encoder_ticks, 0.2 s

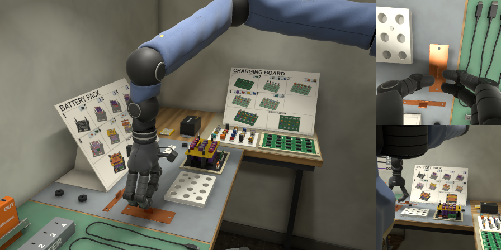R joints 100 18 -112 98 -70 6 79, 759 1 847, 1 1 -100, 1 100 1, 14, tips 0 -19 158, 15 17 160, -15 17 160. Torso joints 663. Base. Camera 459 615 1320, 27 -90 -35, -96 -30 1
3185,2256,773,3159,1256,2119,2952,14,0,-19,158,15,17,160,-15,17,160,663,0,0,2048

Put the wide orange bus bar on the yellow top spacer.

3174,2257,769,3159,1261,2108,2951,13,0,-18,158,15,17,160,-15,17,160,663,0,0,2048
